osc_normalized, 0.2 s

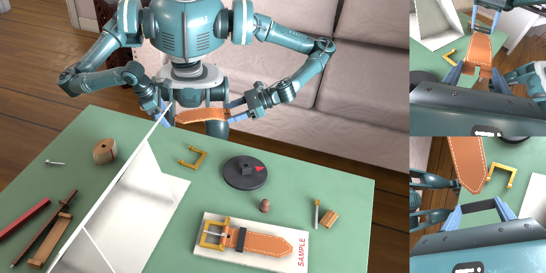R 387 -62 125, -4 44 -90, 100 9 0, 71. L 369 158 129, 9 -92 -39, -100 -10 0, 63. Base. Camera 1421 81 979, -74 -1 -67, -1 100 0

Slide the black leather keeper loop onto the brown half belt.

[-0.004, 0.018, -0.010, 0.041, 0.008, -0.014, -0.25, 0.000, 0.000, 0.000, 0.000, 0.000, 0.000, -0.10, 0.000, 0.000, 0.000]
